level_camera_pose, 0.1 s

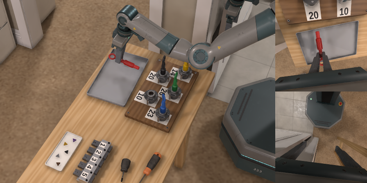R 459 1572 1638, 0 100 0, -43 0 -90, 128. L -80 1510 1382, -16 99 0, -41 -7 -91, 12. Camera 2353, 0 78 62, 100 0 0
R615893659500600500457500410128 L480877595484599500459493409012

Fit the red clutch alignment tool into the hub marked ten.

L484867591467594512457497410000
